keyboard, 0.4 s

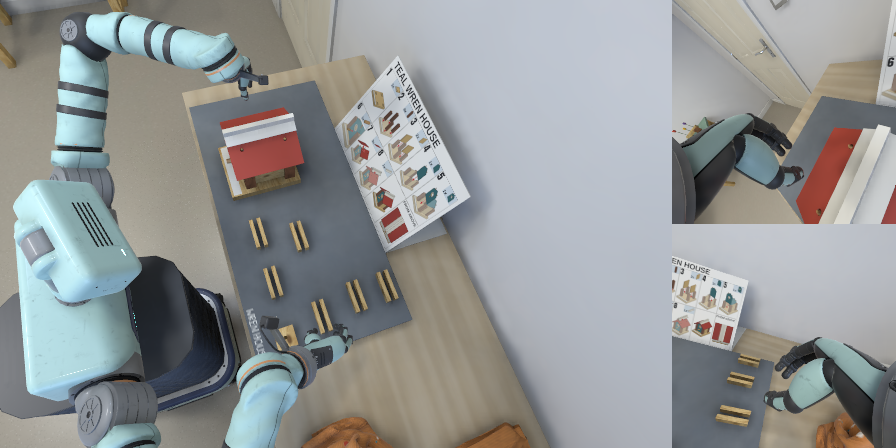R 49 780 99, -2 89 45, 100 0 4, 28, tips 13 19 105, 20 60 106, 5 60 105. L -144 780 653, 5 100 -8, -1 -8 -100, 26, tips 13 -20 104, 18 -59 105, 3 -59 105. Base. Camera 1044, 8 92 38, 100 -9 0

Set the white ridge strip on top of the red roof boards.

L> a25 w37 k1 e13 l11 x1
